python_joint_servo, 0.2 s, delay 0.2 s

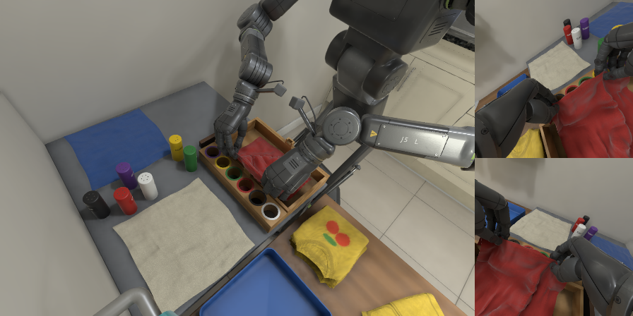R joints 42 14 -64 87 20 -55 62, 501 69 85, 1 35 -94, 98 18 8, 0, tips 14 50 121, 23 57 125, 4 58 125, -13 52 122, -28 54 109. L joints 57 52 -81 106 36 -57 75, 475 204 94, -5 -18 -98, -99 -10 7, 0, tips 18 -49 121, 20 -60 127, 4 -51 124, -12 -48 122, -27 -51 109. Torso joints 397. Base. Camera 755 425 608, -37 -50 -78, -86 50 8
right.servo_j([0.734, 0.249, -1.125, 1.515, 0.347, -0.957, 1.081])
right.gripper.move(0.000)
right.move_thumb(0.014, 0.050, 0.121)
right.move_index(0.023, 0.057, 0.125)
right.move_middle(0.004, 0.058, 0.125)
right.move_ring(-0.013, 0.052, 0.122)
right.move_little(-0.028, 0.054, 0.109)
left.servo_j([0.986, 0.913, -1.422, 1.844, 0.631, -0.987, 1.315])
left.gripper.move(0.000)
left.move_thumb(0.018, -0.049, 0.121)
left.move_index(0.020, -0.060, 0.127)
left.move_middle(0.004, -0.051, 0.124)
left.move_ring(-0.012, -0.048, 0.122)
left.move_little(-0.027, -0.051, 0.109)
torso.move(0.397)
base.move(0.000, 0.000, 0.000)

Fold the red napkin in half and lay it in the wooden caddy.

right.servo_j([0.733, 0.250, -1.124, 1.516, 0.347, -0.957, 1.082])
right.move_thumb(0.019, 0.070, 0.109)
right.move_index(0.020, 0.039, 0.117)
right.move_middle(0.005, 0.048, 0.121)
left.servo_j([0.986, 0.914, -1.421, 1.844, 0.631, -0.987, 1.315])
left.move_thumb(0.019, -0.071, 0.109)
left.move_index(0.020, -0.036, 0.117)
left.move_middle(0.005, -0.046, 0.121)
